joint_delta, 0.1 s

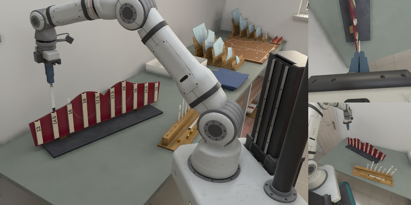R joints 42 40 67 0 72 -69, 550 -432 307, 1 0 -100, -46 89 0, 1. Torso joints 532. Base. Camera 461 682 768, -25 -85 -46, -97 26 4

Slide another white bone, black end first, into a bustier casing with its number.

R503520474496510499499 B500500500
